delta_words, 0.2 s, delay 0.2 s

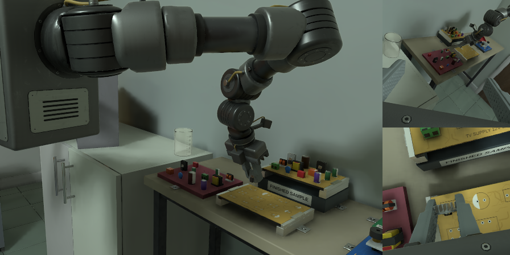R 190 317 866, 35 89 30, 65 0 -76, 26. L -427 53 1133, 94 28 -17, -13 -17 -98, 110. Base. Camera 387, 1 21 98, 100 -3 0

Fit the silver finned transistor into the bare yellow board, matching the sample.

R right 1 down 13 near 1 tipaway 0 close 5 L left 1 down 1 away 1 tipaway 0 B500500500
